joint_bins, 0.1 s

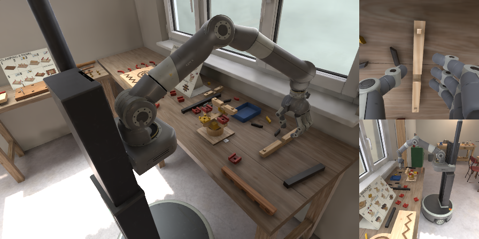R joints 9 58 -26 73 7 63 43, 673 -286 82, -1 -4 -100, -14 -99 4, 48, tips 0 -37 176, 30 34 178, 0 35 178, -30 34 178. Torso joints 794. Base. Camera -184 -589 754, 47 66 -58, 76 -64 -11

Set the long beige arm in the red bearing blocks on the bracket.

129 131 129 127 129 126 128 64 128 129 128 128 127 128 128 127 128 128 128 128 128 128 128 128
